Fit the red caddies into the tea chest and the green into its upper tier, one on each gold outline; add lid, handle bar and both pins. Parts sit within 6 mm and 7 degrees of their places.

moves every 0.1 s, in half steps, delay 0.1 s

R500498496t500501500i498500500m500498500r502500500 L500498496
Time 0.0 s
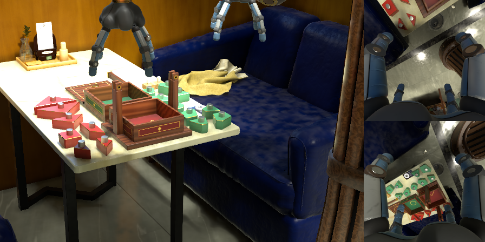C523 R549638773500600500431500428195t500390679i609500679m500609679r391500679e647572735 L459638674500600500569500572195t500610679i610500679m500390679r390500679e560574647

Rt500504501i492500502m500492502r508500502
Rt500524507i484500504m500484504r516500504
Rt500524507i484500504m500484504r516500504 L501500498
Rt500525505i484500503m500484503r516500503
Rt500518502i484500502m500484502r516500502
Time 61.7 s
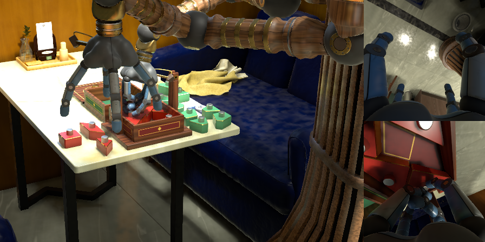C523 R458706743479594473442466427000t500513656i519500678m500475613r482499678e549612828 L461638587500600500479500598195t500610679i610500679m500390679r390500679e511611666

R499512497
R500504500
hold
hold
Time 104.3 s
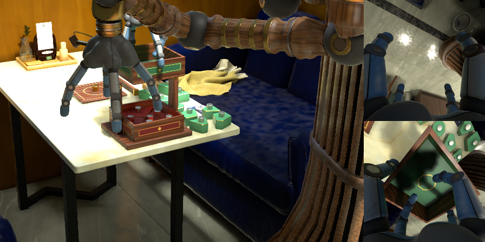C523 R469655754499600501552501415194t500406679i542500679m500620674r458500679e545565823 L461638587500600500479500598195t500610679i610500679m500390679r390500679e511611666

hold
R503502499
R503512499498500499500
R501530498e487522503
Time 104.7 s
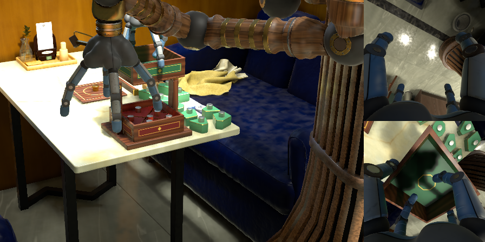C523 R469657754499600501552501415194t500406679i542500679m500620674r458500679e544565823 L461638586500600500479500598195t500610679i610500679m500390679r390500679e511611666

R501548498e485528504
R504560497e484538505
R504564497e484542505
R504564497e481542502
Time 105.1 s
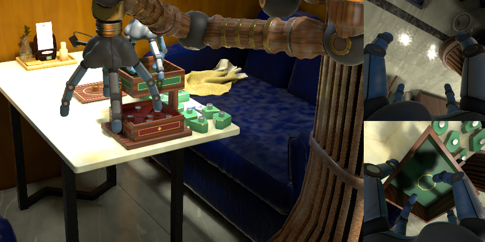C523 R469671754500600500552500415194t500406679i542500679m500619674r458500679e541574824 L461638587500600500479500598195t500610679i610500679m500390679r390500679e511611666

R504564497e483542503
R503560499e484542501
R503552499e485536499
R504534497
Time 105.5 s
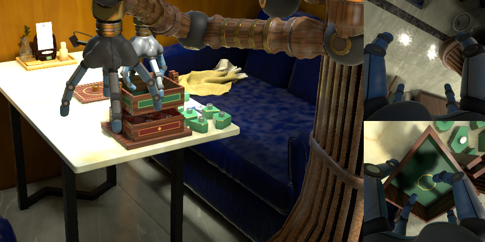C523 R469686754500600500552500415194t500406679i542500679m500619674r458500679e538582824 L461638587500600500479500598195t500610679i610500679m500390679r390500679e511611666

R504514497
R503502499
hold
R503494499
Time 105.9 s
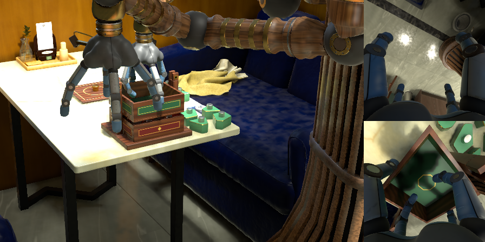C523 R469689754500600500552501415194t500406679i542500679m500620674r458500679e537584825 L461638587500600500479500598195t500610679i610500679m500390679r390500679e511611666

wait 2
R502494496504500500500
R502494496507500499500
R502498496
R502504496
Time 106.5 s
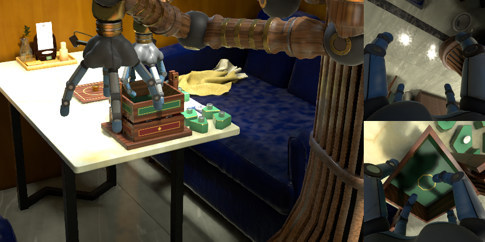C523 R469689754500600504552503415194t500406679i542500679m500620674r458500679e535583824 L461638587500600500479500598195t500610679i610500679m500390679r390500679e511611666

R503502495
R502498492
hold
R502496496
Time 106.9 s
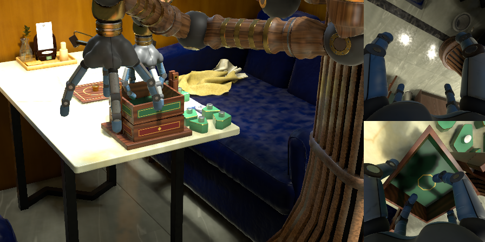C523 R469690753500600504552503415194t500406679i542500679m500619674r458500679e534584823 L461638587500600500479500598195t500610679i610500679m500390679r390500679e511611666

R503498499497500501500
R502502501495500502500
R503502504
R503498504497500501500
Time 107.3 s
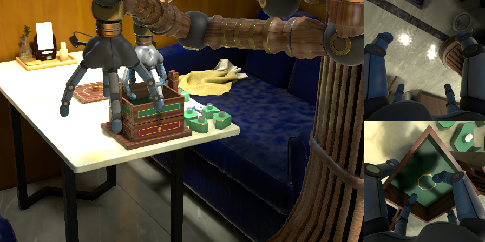C523 R469691753499600501552502415194t500406679i542500679m500620674r458500679e536586824 L461638587500600500479500598195t500610679i610500679m500390679r390500679e511611666

R502496501
hold
hold
Rt500499502m500511493
Rt500504503
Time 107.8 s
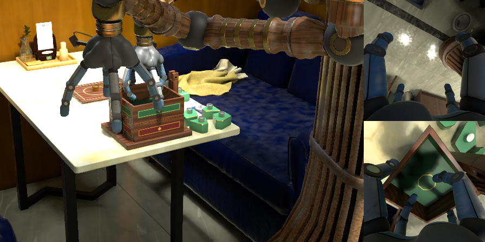C523 R469691754499600501552501415195t500406679i542500679m500621673r458500679e537586825 L461638587500600500479500598195t500610679i610500679m500390679r390500679e511611666

Rt500506504m500512493
R504500497t500503503m500508495
R504502497t500498502m500501500
Rt500491499m500497502
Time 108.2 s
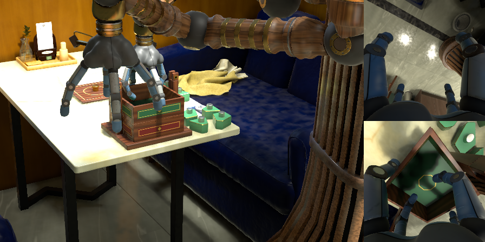C523 R468691754499600501552501415195t500406682i542500679m500632666r458500679e537586825 L461638587500600500479500598195t500610679i610500679m500390679r390500679e511611666

Rt500482494
Rt500477491
Rt500487496
Rt500496500
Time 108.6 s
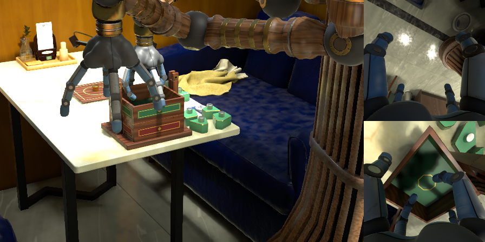C523 R469691754499600501552501415195t500382675i542500679m500629668r458500679e537586825 L461638587500600500479500598195t500610679i610500679m500390679r390500679e511611666

Rt500503502
Rt500504502
R503496499 L504498497
R503490499t500502501 L506498492500498500500e498490499
R503478499 L513498482500496500500e500476504
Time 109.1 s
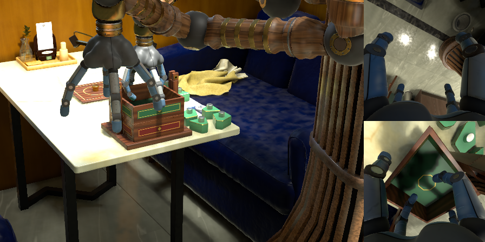C523 R469691754499600501552501415195t500386678i542500679m500629668r458500679e537586825 L461638586500600500479500598195t500610679i610500679m500390679r390500679e511611666

R503448499t500501500 L528498458500490500500e496450500
R503418499 L544498433500484500500e491420496
R502398496e514440494 L558498410499480502500e490392484
R502388496e517436493 L567498397500476500500e486384464
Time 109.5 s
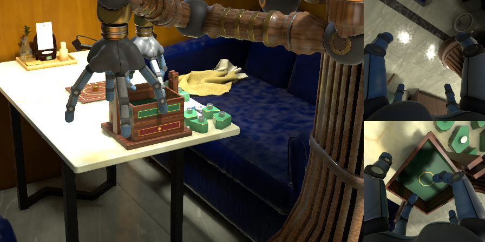C523 R469681754499600501552501414195t500388678i542500679m500629668r458500679e539579825 L466638578500600500471500596195t500610679i610500679m500390679r390500679e510599666

R503394499e517444493 L570498394498474499500e478424445
R501410498e513456491 L568498393498474499500e466472434
R500442500e505474494 L568498393498474499500e464498424
R500470500e500488496 L569498392498474499500e463502417
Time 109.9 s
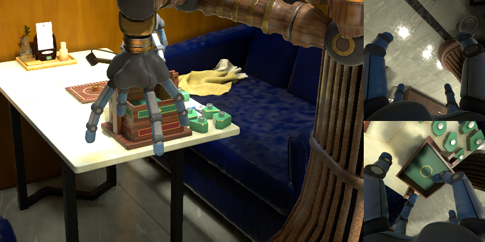C523 R469658753499600501552501415195t500388678i542500679m500629668r458500679e544566823 L481638555500600501454499589195t500610679i610500679m500390679r390500679e505581654

R501488498 L570498394498474499500e466502412
L570498394498474499500e470498407
L569500392498474499500e474498400
R503498499 L568500393498474499500e478502395
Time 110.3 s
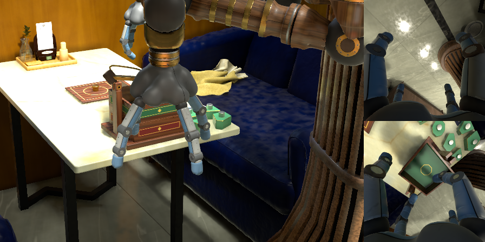C523 R469654754499600501552501415195t500388678i542500679m500629668r458500679e545564823 L495638531500600501437499577195t500610679i610500679m500390679r390500679e497580633

L568500393498474499500e484500392
L570500394498474499500e491498393
L569498396497476501500e497502389
L566498399497476501500e503504390
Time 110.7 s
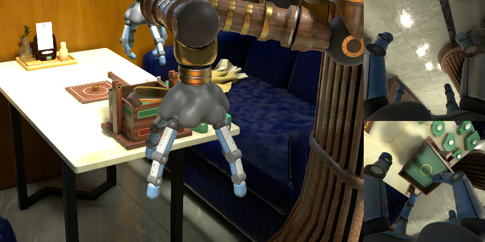C523 R469654754499600500552501415195t500388678i542500679m500629668r458500679e545564823 L510638507501600501422500563195t500610679i610500679m500390679r390500679e493579608

L559500409498478499500e508502403
L551500425498482499500e510500420
L533500452497488501500
L516500477497494501500
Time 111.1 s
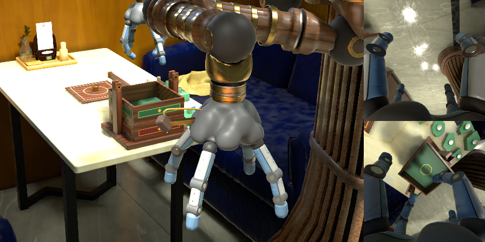C523 R469654754499600501552501415195t500388678i542500679m500629668r458500679e545564823 L523638486501600501413500549195t500610679i610500679m500390679r390500679e494579585

L506500492
hold
hold
hold
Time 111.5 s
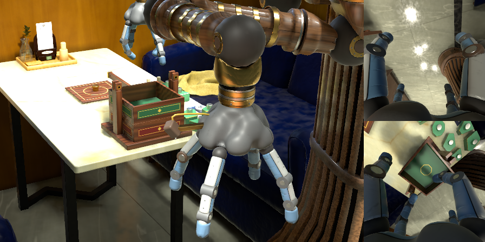C523 R469654754499600501552501415195t500388678i542500679m500629668r458500679e545564823 L525638483500600500411500546195t500610679i610500679m500390679r390500679e495579582

hold
hold
hold
L505500498
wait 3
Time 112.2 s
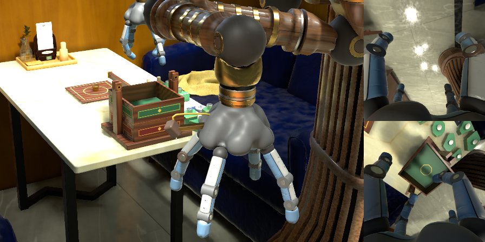C523 R469654754499600501552501415195t500388678i542500679m500629668r458500679e545564823 L525638483500600500411501547195t500610679i610500679m500390679r390500679e495579582

Rt500511502i494500501m500489506r506500501
Rt500528507m500485507
Rt500528506i494500501m500485507r506500501
Rt500528504i493500501m500485506r507500501
Rt500526501i493500500m500485505r507500500
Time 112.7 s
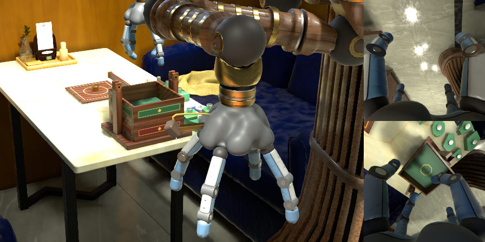C523 R469654754499600501552501415184t500412684i537500680m500616675r463500680e545564823 L525638483500600500411501547195t500610679i610500679m500390679r390500679e495579582

Rt500522499i492500499m500484505r509500499
Rt500516497i492500498m500484504r508500498
Rt500511496i494500499m500484503
Rt500510496m500484503
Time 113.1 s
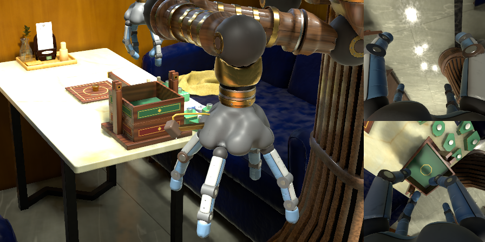C523 R469654754499600501552501415132t500443683i527500679m500595681r473500679e545564823 L525638483500600500411501547195t500610679i610500679m500390679r390500679e495579582

Rt500508496m500484502
Rm500484501
Rm500484501
Rm500484500
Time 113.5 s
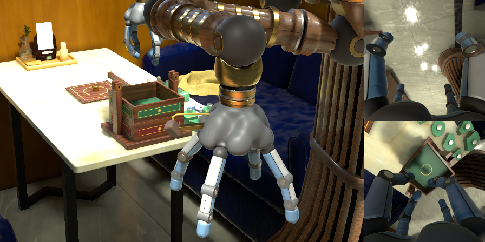C523 R469654754499600501552501415105t500452679i525500679m500577684r475500679e545564823 L525638483500600500411501547195t500610679i610500679m500390679r390500679e495579582

Rm500484499 B500500494
Rm500484498 B500500483
Rm500485498 L502498501 B500500471
Rm500485497 B500500460
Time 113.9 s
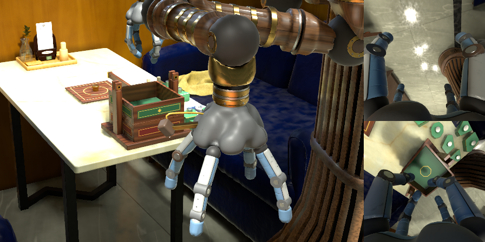C523 R471654757499600501550501413085t500453679i525500679m500558683r475500679e549564824 L521638485500600500413500549195t500610679i610500679m500390679r390500679e493579585

Rm500485496 L502498501 B501499451
Rm500485496 B501499442
Rm500486495 B500500435
Rm500486494 B500500430
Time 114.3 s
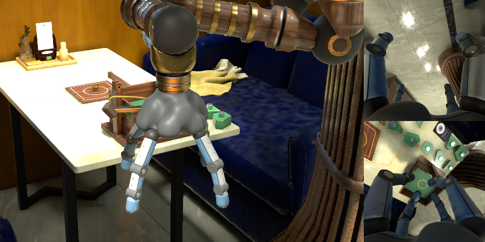C523 R486654777499600501536501407066t500453679i525500679m500539679r475500679e573564832 L494638501500600500421500561195t500610679i610500679m500390679r390500679e482579603

Rm500486494 B500499427
Rm500487493 B500499425
Rm500487493 B501499425
Rm500487492 B501500428
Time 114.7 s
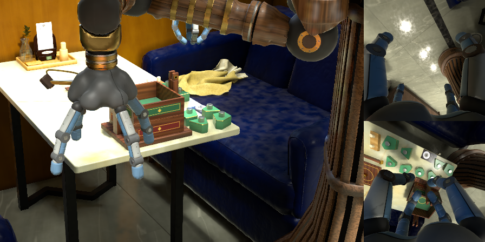C523 R514654802500600501514501401049t500453679i525500679m500522672r475500679e611564836 L460638531500600500437501577195t500610679i610500679m500390679r390500679e471579634

Rm500488492 B500500433
Rm500488491 B500499439
Rm500489491 B500499447
Rm500489490 B500500456
